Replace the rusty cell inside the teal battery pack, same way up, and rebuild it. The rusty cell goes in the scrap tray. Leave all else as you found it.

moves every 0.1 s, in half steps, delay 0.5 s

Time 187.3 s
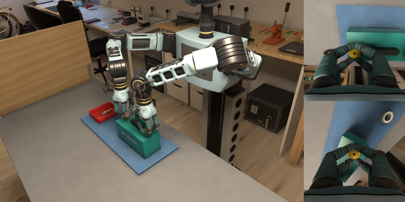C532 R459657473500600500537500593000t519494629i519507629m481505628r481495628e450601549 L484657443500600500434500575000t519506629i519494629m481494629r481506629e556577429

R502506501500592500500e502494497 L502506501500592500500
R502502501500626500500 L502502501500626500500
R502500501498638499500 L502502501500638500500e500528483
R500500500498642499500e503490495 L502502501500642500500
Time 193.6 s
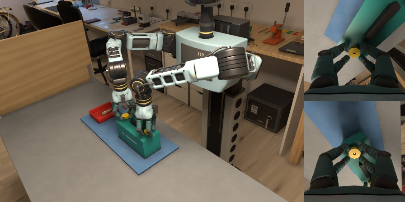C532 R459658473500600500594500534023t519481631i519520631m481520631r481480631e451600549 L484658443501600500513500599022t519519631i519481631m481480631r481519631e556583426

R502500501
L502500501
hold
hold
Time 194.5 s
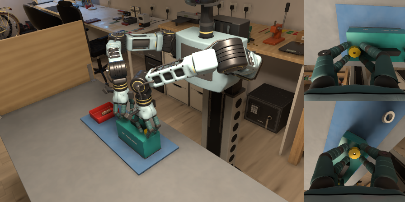C532 R459658473500600500537500593023t519481631i519520631m481520631r481480631e450602549 L484658443501600500434500575022t519519631i519481631m481480631r481519631e556578429

Rt500504500m500495500r500505500 Lt500497499i500504499m500504499r500496499
Rt500503499i500494498m500494498r500506498 Lt500493497i500509496m500510496r500490496
Rt500508497i500488495m500487495r500513495 Lt500493497i500509496m500510496r500490496
R502498501500508500500t500507497m500489495 L502498501499508502500i500509496
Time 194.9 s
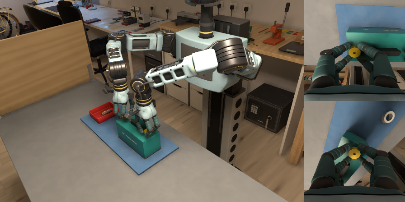C532 R459658473500600500537500593013t519486631i519515631m481515631r481485631e450602549 L484658443501600500434500575012t519513631i519485631m481486631r481514631e556578429

R502498501500546500500r500510496 L502498501499546502500t500495498m500507497r500492497
R502498501500592500500t500504499i500493497m500493497r500507497e502492497 L502500501500592500500i500506498m500506498r500494498e501518488
R502500501500626500500t500503499i500494498m500494498r500506498 L502500501500626500500t500497499i500505499m500505498r500495498
R502500501500638500500e504488498 L502502501500638500500e500526486
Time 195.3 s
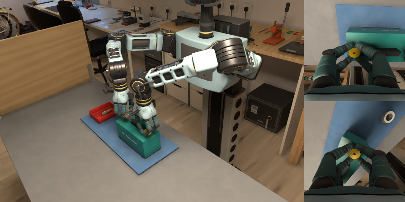C532 R459658473500600500537500593002t519490631i519509631m481510631r481489631e450602549 L484658443501600500434500575001t519509630i519491630m481492630r481508630e556578429

R502502501501642498500 L502502501500642500500m500504498
R502502501498642499500i500495498m500495498r500505498e503488499 L502502501500642500500t499498499i500504498
R502502501498644499500t500502500i500497499m500496499r500503499 L502502501500644500500t499499500i500503499m500502499r500497499
R502502501500642500500t500501500i500498499m500497499r500502499 L502502501500642500500t499500500i500502499m500501500r500498499e499524487
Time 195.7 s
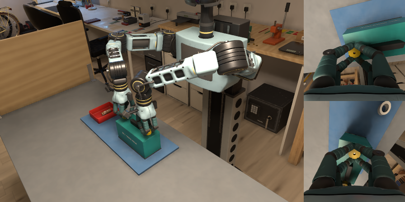C532 R459658473500600500564500577000t519493630i519507630m481508630r481493630e450601549 L484658443500600500461500592000t519507630i519492630m481493630r481507630e556579428

R502502501501642498500i500499499m500498499 L502502501500642500500i500501500m500501500r500499500
R502502501501642498500t499500500m500498500r500501500e504490498 L502502501500642500500m500500501e498522492
R501502503498644499500i500500499m500499500 L502502501501644498500t500501500i500501500r500499500
R502502501498644499500i500500501r500501500 L502502501501644498500i500501500r500499500e498524492
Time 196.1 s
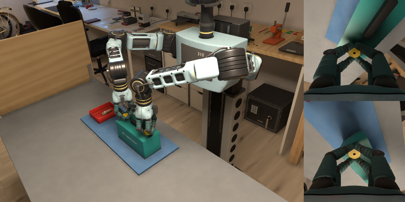C532 R459658473500600500600500505000t519493630i519507630m481508630r481493630e451599549 L484658443500600500541500591000t519507630i519492630m481493630r481507630e556584425

R501502503500644500500r500501500 L503502502500644500500i500500499
R502502501501642498500m500499500e505486496 L503502502500642500500i500499500m500499500e499518494
R502502501501642498500 L503504502500642500500
R502502501498642499500i500501500 L502502501500642500500i500501500e495516497
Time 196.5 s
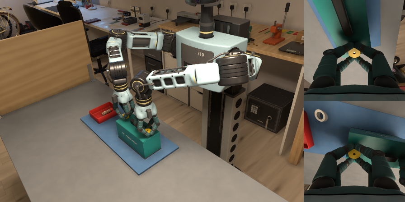C532 R459658473500600500571500429000t519492631i519507630m481508631r481492630e451598549 L484658443500600500595500531000t519507630i519491630m481493630r481508631e557588423

R501502503500644500500 L502502501500644500500t499499500i500503499m500501499r500498499
R501502503500644500500e506484494 L503502502500644500500i500504499m500503499r500497499
R502502501500644500500 L503502502500644500500
R502502501500642500500 L503502502498642499500e497514498
